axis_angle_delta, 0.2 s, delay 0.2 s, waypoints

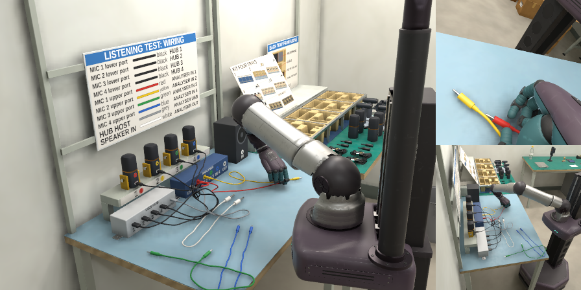R 264 -483 5, -8 -16 -98, -68 73 -6, 6, tips 18 32 107, 18 62 108, 6 43 74, -10 40 66, -21 39 60. Base. Camera 62 1009 729, 26 -90 -35, -96 -27 -4

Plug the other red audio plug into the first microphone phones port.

position: 0.0 0.0 -0.8; rotation: 0.06 -0.66 0.75 0.7; gripper: 0.7; thumb: 0.0 -0.1 0.0; index: 0.0 0.0 0.0; middle: 0.0 0.0 0.0; ring: 0.0 0.0 0.0; little: 0.0 0.0 0.0
base: 0.0 0.0 0.0
